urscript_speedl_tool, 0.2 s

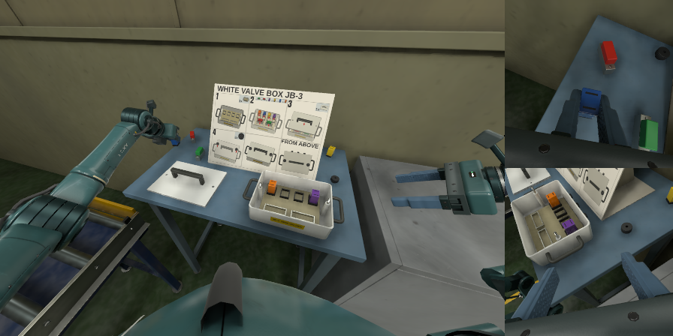R 348 297 263, -60 64 47, 61 -1 79, 79. L -321 364 599, 4 72 69, 100 1 -7, 21. Base. Head -7 41. Camera 441, 0 66 75, 100 0 0

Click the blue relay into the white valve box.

speedl(in_tool([0.000, 0.000, 0.000, 0.00, 0.00, 0.00]), a=5) # right
rq_move(71) # right
speedl(in_tool([0.088, 0.091, -0.157, -0.05, 0.00, 0.05]), a=5) # left
rq_move(229) # left
set_base([0.000, 0.000, 0.00])
set_head([0.00, 0.00])
